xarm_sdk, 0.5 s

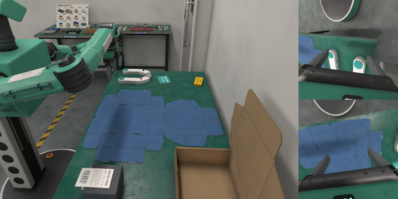R 494 84 223, 0 0 -100, 0 100 0, 110. L 423 541 82, -1 -51 -86, 23 84 -50, 110. Base. Camera 739 -917 687, -5 85 -53, 100 5 -1
right.set_servo_cartesian([494.0, 84.1, 222.5, -179.9, -0.1, 180.0])
right.set_gripper_position(850)
left.set_servo_cartesian([423.5, 541.4, 82.5, -150.1, 6.2, 168.2])
left.set_gripper_position(850)
base.move(0.0, 0.0, 0.0)

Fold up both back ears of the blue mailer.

right.set_servo_cartesian([493.6, 84.2, 222.4, -180.0, -0.1, 180.0])
left.set_servo_cartesian([477.2, 479.9, 69.3, -143.0, 11.5, 159.7])
base.move(-0.1, 0.1, 0.1)
